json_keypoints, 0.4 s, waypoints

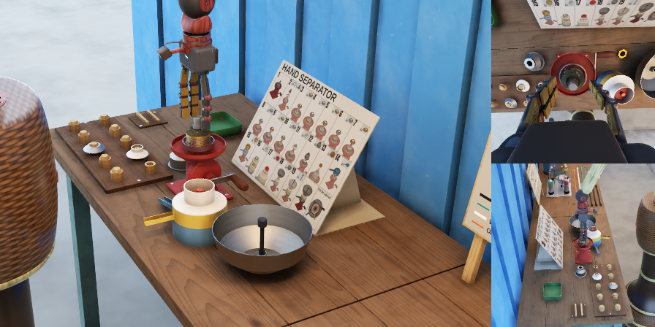R 572 98 195, -1 0 -100, 5 -100 0, 72. Camera -122 -1538 956, 40 80 -45, 90 -44 1
{"arm": {"points": [573.8, 98.5, 315.3, 570.3, 144.4, 195.2, 574.5, 52.1, 195.4]}}

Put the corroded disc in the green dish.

{"arm": {"points": [572.5, 98.6, 289.8, 569.9, 144.1, 169.6, 574.1, 51.8, 170.0]}}
